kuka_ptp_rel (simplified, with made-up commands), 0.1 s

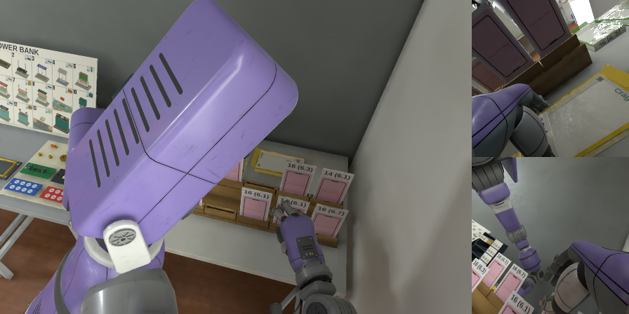R joints 35 16 -22 128 84 -63 -35, 337 80 248, 4 76 -64, 7 64 76, 24, tips 15 28 124, 24 66 126, 6 66 125, -10 40 66. L joints 88 66 -100 55 128 -90 -139, 359 461 13, -2 -3 -100, 49 87 -3, 96, tips 15 16 121, 21 -103 125, 4 -109 124, -13 -109 120. Torso joints 487. Base. Camera 117 -259 857, 22 65 -72, 96 -27 5

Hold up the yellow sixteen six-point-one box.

R: GRIP(24.2)
L: PTP_REL {A1 -0.01, A2 -0.05, A3 -0.01, A4 -0.11, A5 0.02, A6 -0.04, A7 -0.06}
L: GRIP(84.2)
L: SET_thumb({thumb_x 0.0, thumb_y -1.9, thumb_z -0.4})
L: SET_index({index_x -0.1, index_y 1.8, index_z -1.0})
L: SET_middle({middle_x 0.0, middle_y 1.4, middle_z -0.5})
